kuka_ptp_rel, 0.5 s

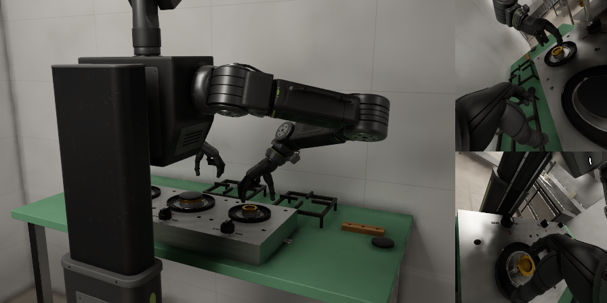R joints 69 61 -96 119 107 -61 -77, 324 -157 116, 0 0 -100, -57 82 0, 74, tips 13 -4 105, 20 82 105, 6 82 105, -8 34 55, -18 33 49. L joints 63 49 -83 113 77 -49 -14, 436 77 131, 0 0 -100, -26 97 1, 59, tips 12 -3 105, 20 -75 105, 6 -75 105, -8 -34 56, -18 -33 50. Torso joints 785. Base. Camera -734 -637 521, 86 47 -22, 48 -88 -1

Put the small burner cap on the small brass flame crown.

R: PTP_REL {A1 -2.10, A2 12.00, A3 -0.08, A4 -10.77, A5 8.61, A6 2.66, A7 -10.35}
R: SET_ring({ring_x 0.0, ring_y -1.0, ring_z -0.1})
R: SET_little({little_x -0.2, little_y -0.1, little_z 0.9})
L: PTP_REL {A1 -5.67, A2 -21.74, A3 1.73, A4 -15.54, A5 -26.66, A6 -5.77, A7 32.72}
L: GRIP(59.8)
SET_torso({t1 -1.2})
